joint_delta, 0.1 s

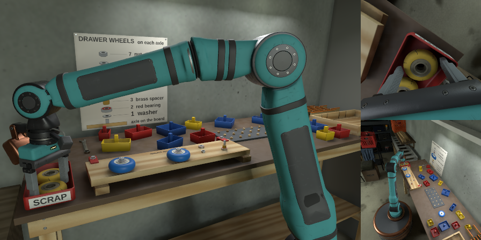R joints -56 13 92 0 75 20, 469 596 29, 0 0 -100, -58 81 0, 83. Base. Camera -185 670 345, 78 -58 -24, -59 -80 1

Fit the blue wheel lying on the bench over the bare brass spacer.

R502492464500545498513 B500500500
